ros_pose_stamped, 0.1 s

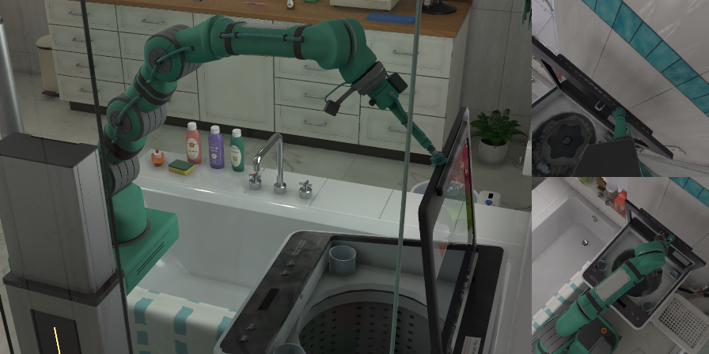R -32 -811 1321, 1 -70 -71, -64 -55 54, 40. Camera -1315 -967 1993, 81 33 -48, 37 -93 -2
pose: {position: {x: -0.0318, y: -0.8107, z: 1.3213}, orientation: {x: 0.871, y: -0.311, z: 0.132, w: 0.356}}
gripper: {position: 0.0400}

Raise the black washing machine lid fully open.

pose: {position: {x: -0.0313, y: -0.8130, z: 1.3356}, orientation: {x: 0.869, y: -0.318, z: 0.128, w: 0.357}}
